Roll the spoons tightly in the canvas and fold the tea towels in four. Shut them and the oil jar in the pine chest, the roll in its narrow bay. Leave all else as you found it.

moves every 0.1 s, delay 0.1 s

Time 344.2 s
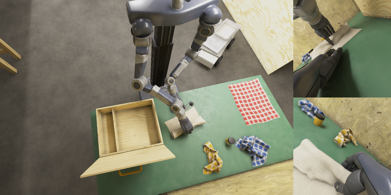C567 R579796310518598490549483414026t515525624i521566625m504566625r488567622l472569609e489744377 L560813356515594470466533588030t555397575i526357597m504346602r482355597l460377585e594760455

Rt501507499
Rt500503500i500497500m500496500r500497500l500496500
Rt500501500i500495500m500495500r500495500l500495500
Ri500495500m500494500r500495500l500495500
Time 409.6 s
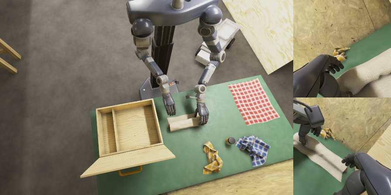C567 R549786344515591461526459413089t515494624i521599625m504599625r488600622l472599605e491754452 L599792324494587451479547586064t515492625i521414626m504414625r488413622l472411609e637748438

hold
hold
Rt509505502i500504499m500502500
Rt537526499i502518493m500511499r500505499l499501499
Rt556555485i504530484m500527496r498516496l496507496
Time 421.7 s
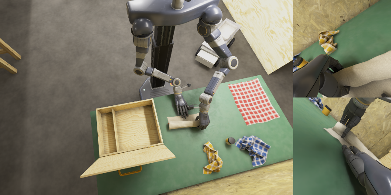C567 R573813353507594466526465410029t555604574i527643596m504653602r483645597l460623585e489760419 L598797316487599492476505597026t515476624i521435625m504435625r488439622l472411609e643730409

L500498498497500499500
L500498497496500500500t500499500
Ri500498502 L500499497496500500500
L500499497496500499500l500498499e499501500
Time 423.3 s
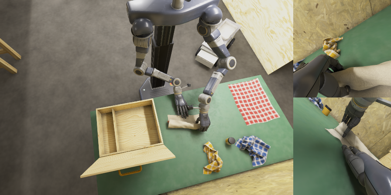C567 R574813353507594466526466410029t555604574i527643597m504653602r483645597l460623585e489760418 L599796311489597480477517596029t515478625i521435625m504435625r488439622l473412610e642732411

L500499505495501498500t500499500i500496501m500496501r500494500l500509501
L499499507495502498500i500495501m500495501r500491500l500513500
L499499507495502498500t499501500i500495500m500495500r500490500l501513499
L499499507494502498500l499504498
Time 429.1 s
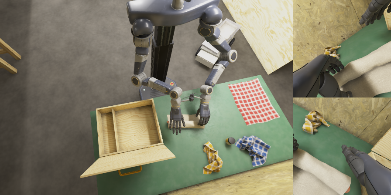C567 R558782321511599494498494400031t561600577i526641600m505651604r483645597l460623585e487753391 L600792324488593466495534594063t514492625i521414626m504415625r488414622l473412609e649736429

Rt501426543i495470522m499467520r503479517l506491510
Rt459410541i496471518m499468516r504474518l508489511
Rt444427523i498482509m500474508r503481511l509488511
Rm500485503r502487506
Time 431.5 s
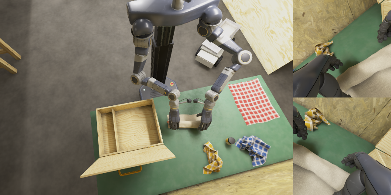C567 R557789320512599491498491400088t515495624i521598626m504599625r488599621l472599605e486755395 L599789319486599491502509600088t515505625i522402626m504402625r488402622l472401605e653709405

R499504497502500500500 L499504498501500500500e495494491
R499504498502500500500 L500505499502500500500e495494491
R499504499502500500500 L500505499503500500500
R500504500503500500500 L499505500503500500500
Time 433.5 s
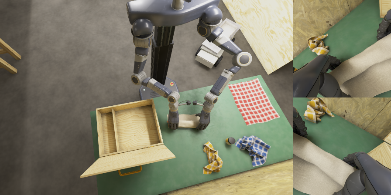C567 R557796322513599500498500400088t515495624i521598626m504599625r488599621l472599605e487754395 L599796322486599501502500600088t515505625i522402626m504402625r488402622l472401605e651706400

R500497506497500500500 L499496506497500500500
R500496505497500500500 L500496506497500500500
R499496505497500500500 L499497506497500500500
R499496505 L499497505497500500500
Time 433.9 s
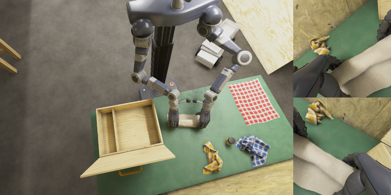C567 R557795324513599496498496400088t515495624i521598625m504599625r488599621l472599605e486756398 L599795324486599496502504600088t515505625i522402626m504402625r488402622l472401605e653709404

R500497506498500500500 L499496505498500500500
R500497505497500500500 L500495505498500500500
R500496505497500500500 L500495505498500500500
R499495505 L500496504498500500500
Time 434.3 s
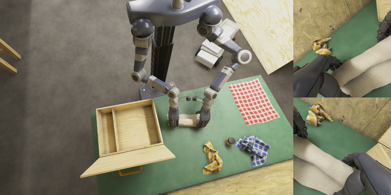C567 R557793326513599492498492400088t515495624i521598625m504599625r488599621l472599605e486757401 L599793325486599493502508600088t515505625i522402626m504402625r488402622l472401605e655712408

R499495504499500500500 L499496504498500500500
R499495504498500500500 L500496504498500500500
L499496504
L499497503499500500500
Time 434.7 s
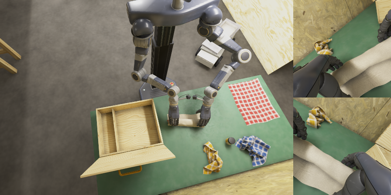C567 R557791328512599489498490401088t515495624i521598625m504599625r488599621l472599605e486758404 L599792327486598490502511599088t515505625i521402626m504402625r488402622l472401605e656713412

R499499501 L500499501
hold
hold
hold
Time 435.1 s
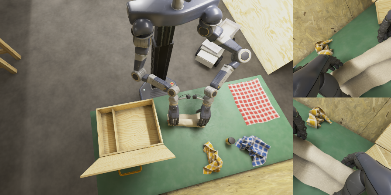C567 R557791328512599489498490401088t515495624i521598625m504599625r488599621l472599605e486758404 L599791327486598489502511599088t515505625i521402626m504402625r488402622l472401605e656714412

hold
L499499502
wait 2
L499500501
hold
Lm500499500r500499500
R499499499 L498499499501500500500
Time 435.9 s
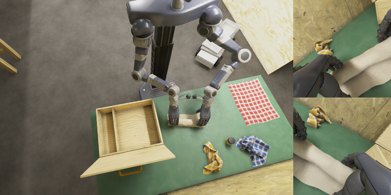C567 R557791328512599489498490401088t515495624i521598625m504599625r488599621l472599605e486758404 L599792327486598489502511599088t515505625i521402626m504402625r488402622l472401605e656714412

R498499497502500500500 L497499497502500500500e497489487
R497499496 L497498496503500500500i500499500e496488485
R496499495502500500500 L496498495503500500500e495490487
R496498495503501499500 L496498496502500500500e495491488
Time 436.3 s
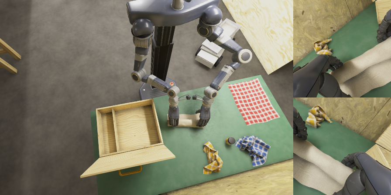C567 R557791326512599492499492400088t515495624i521598625m504599625r488599621l472599605e486757401 L598791325486599493502508600089t515505625i521401626m504401625r488401622l472401605e655710407

R497498496503501499500 L496498496502500500500e495492489
R498498497502500499500 L496499496503500500500i500501500
R497498496502500500500 L496499496503500500500
R497499496502500500500 L497498496502500500500
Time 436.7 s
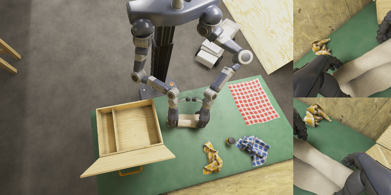C567 R556791324513599495498495400088t515495624i521598625m504599625r488599621l472599605e486756399 L597791324485599496502504600089t515505625i521401626m504401625r488401622l472401605e653707404

R497499496503500499500t500501500r500499500 L496498496502500500500t500499500r500504500l500503501
R497500496503500499500 L496500496503500499500m500501500r500501500l500501500
R497501496504500500500 L497501496504500499500m500500499
R498503497504500500500t500505501i500497500m500498500e498495488 L497503497504500500500t500495501i499502500m500501500
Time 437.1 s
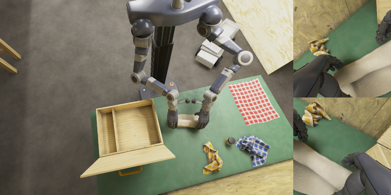C567 R555791322514599499498500400087t515496625i521598625m504599625r488599621l472599605e486755397 L595791321486599500502500600088t515504625i521402626m504401625r488403622l472403606e651705400

R499504498504500500500t499500500i500499500m500499500 L498504498504500500500t500501500i499500500l500499500
R499504499504500500500t500502500i500499500m500499500r500499500l500499500 L499504499504500500500t500496500i500502500m500502500e491493489
R499504499504501500500t500499499 L500504499504500500500t500503499i500499500m500501500
R499505499504501499500t500498500r500498500l500499500 L499504498504500500500t500497500i500502500m500501500r500501500l500501501
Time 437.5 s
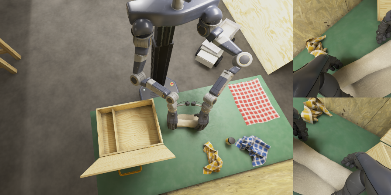C567 R554793321514599506497507400084t515498625i521597626m504597625r488598621l472598606e485753392 L595793320486599507502493600084t515501625i521403626m504403625r488402622l472401605e647701394

R499505499504500499500t500499500m500499500 L498505498504501500500t500501500i500500499
R499504499504500500500 L499505499504501500500i500501500
R499503499503500500500 L499504500503500500500
hold
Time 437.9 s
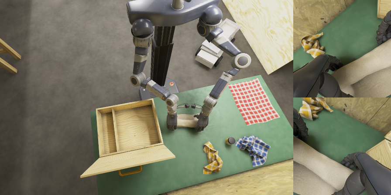C567 R554795320514598512497513401084t515497625i521596626m504597625r488597621l472597606e486752390 L594795319486598514503487599084t515502625i521404625m504403625r488403622l472404607e644702392

hold
hold
hold
Rt500502500i500498500m500498500r500499500l500499501 Lt500499500i500502500m500502500r500502500l501500500
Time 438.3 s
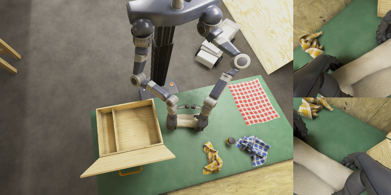C567 R554795320514598513497514401084t515497625i521596626m504597625r488597621l472597606e486752390 L594795319486598514503486599084t515502625i521404626m504403625r488403622l472404607e644702392

Rt500503500 Lt500497500m500501500l501500500
Rt500501500 Lt500499500i500501500m500502500l499500500
Rt500503500i500499500m500499500 Lt500497500i500501500l499500500
R500500501i500498500m500497500r500497500l500497501 Li500502500m500503500r500502500l500502501
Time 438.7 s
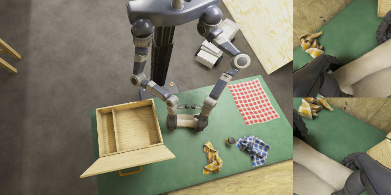C567 R554795320514598513497514401080t515500625i521594626m504595625r488596621l472596606e486752390 L594796319486598514503486599080t515500625i521406626m504405625r488405622l472405607e644702392

Ri500499500m500499500 Li500501500m500501500r500503500
Ri500498500m500498500 Lt500494500i500504500m500502500
Rt500503500 Lt499500500i500501500m500501500
Rt500501500i500498500m500497500r500497500l500498501 Lt500496500i500503500m500502500r500503500l500502501
Rt500502500m500499500 L500499501500500499500t500501500i501500500m500501500
R499500501t500506500i500496500m500498500 Lt500496500i500502500m500501500
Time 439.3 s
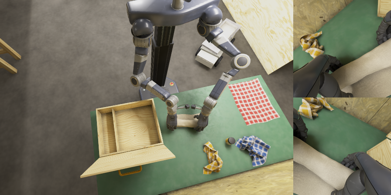C567 R554795320514598513497514401073t515503625i521592626m504591625r488592621l472593608e486752390 L594796319486598514503486599072t515496625i521409626m504408625r488409622l473407608e644702392

Rt500499500i500499500m500499500 L499500501t500501500i500501500m500502500
Rt500504500i500497500m500497500 L499500501t500498500m500501500
Rt500498500i500501500m500499500 Lt500502500m500502500
Rt500501500i500498500m500497500r500497500l500498501 Lt500498500i500501500m500501500r500502500l500502501
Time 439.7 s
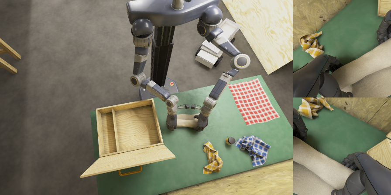C567 R554796320514598513497514401067t515506625i521589626m504589625r488590621l472592608e486752390 L594796319487598514503486599070t515494625i521410626m504409625r488410622l473408608e644702392

Rt500501500i500498500m500499500r500493500l500494501 Lt500499500i500502500m500503500
Rt500501500m500498500r500498500l500498501 Li500501500m500501500r500502500
Rt500502500r499495500l500496500 Lt500494500i500503500m500502500r500505500l500504500
Rt500500499r500502500l500502500 Lt500501500i500501500r500504500
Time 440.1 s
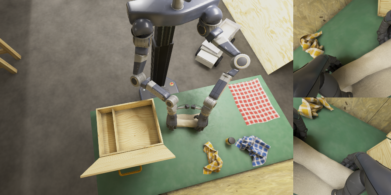C567 R554796320514598513497514401065t515507625i521587626m504588625r488586621l472588609e486752390 L594796319487598514503486599067t515494625i521412626m504411625r488412622l473411609e644702392

Rt500502500i500498500m500499500r500496500l501496500 Lt500497500i500503500m500502500r500504500l500504500
Rm500497500r500500501l500502499 Lt500500499i500501500m500501500r500502500
R500500501t500503500m500499500r500495500l500498499 Lt500494500i500503500m500502500r500502500
Rt500507500i500497500m500498500l499500498 Lt500501500i500501500m500501500
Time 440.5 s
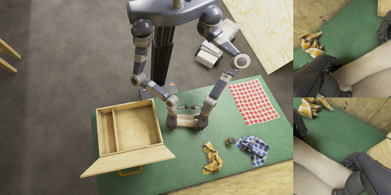C567 R554796320514598513497514401061t515509625i521585626m504585625r488584622l473583611e486752390 L594796319487598514503486599061t515490624i521414626m504413625r488417622l473415609e644702392

Rt500501500i500499500 Lt500496500i500504500m500503500r500504500l500503500
Rt500505500i500496500m500497500r500497500l499498498 Lt500499500m500504500r499500500l500500499
Rt500509499i500494500m500495500r500496500l500498499 L500500501t500497500i500501500m500501500r500502500l500502500
Rt500511499i500493500 Lt500498500i500503500m500503500
